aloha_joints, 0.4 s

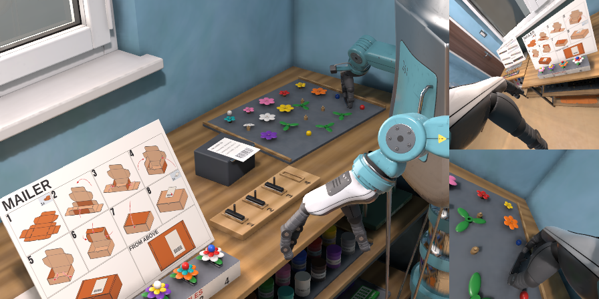R joints -25 11 61 95 8 -59 44, 63 -667 25, 0 0 -100, -7 -100 0, 35, tips 15 11 125, 15 77 125, 7 44 74. L joints 39 98 -42 129 68 -47 37, 408 387 293, 0 1 -100, -99 12 0, 96, tips 15 12 123, 21 -106 124, 4 -106 125. Torso joints 331. Base. Camera 654 1257 971, -9 -87 -49, -99 13 -4
[0.686, 1.713, -0.736, 2.248, 1.182, -0.825, 0.653, 1.00, 0.015, 0.012, 0.123, 0.021, -0.106, 0.124, 0.004, -0.106, 0.125, -0.443, 0.185, 1.068, 1.666, 0.133, -1.037, 0.771, 0.37, 0.015, 0.011, 0.125, 0.015, 0.077, 0.125, 0.007, 0.044, 0.074, 0.331, 0.000, 0.000, 0.000]

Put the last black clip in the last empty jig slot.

[0.686, 1.714, -0.736, 2.248, 1.182, -0.825, 0.653, 1.00, 0.015, 0.012, 0.123, 0.021, -0.106, 0.124, 0.004, -0.106, 0.125, -0.443, 0.184, 1.068, 1.666, 0.133, -1.037, 0.771, 0.19, 0.015, 0.017, 0.124, 0.016, 0.069, 0.125, 0.007, 0.044, 0.071, 0.331, 0.000, 0.000, 0.000]
